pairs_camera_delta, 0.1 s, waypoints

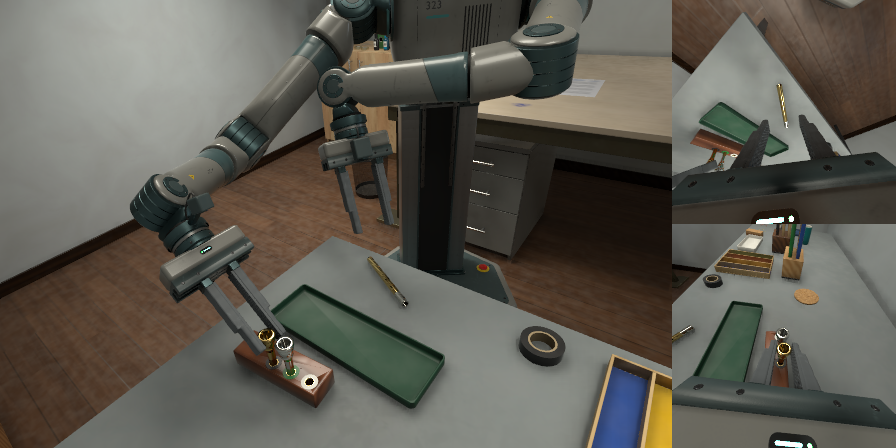R -100 163 570, 64 75 -14, -66 45 -60, 26. L 71 -2 763, 25 96 9, 93 -26 26, 55. Camera 523, -9 -84 -54

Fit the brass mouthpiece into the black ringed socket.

R: position x=+1 y=+14 z=+9 rotation rx=+0.8 ry=+0.1 rz=+0.7 grip=-26 | L: position x=+0 y=+1 z=+0 rotation rx=-0.1 ry=+0.2 rz=-0.1 grip=+1
